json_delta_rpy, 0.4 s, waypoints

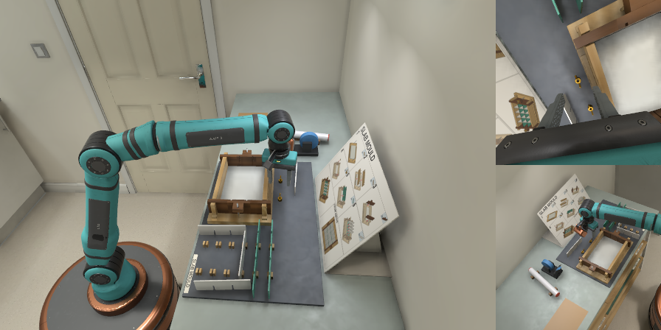R 806 -81 108, -1 0 -100, -89 45 0, 53. Camera 593 -861 845, 10 77 -63, 98 -19 -7

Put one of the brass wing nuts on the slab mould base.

{"arm": {"position": {"x": 1.1, "y": 0.8, "z": -6.0}, "rotation": {"roll": 0.0, "pitch": 0.0, "yaw": 0.4}, "grip": 0.20}}
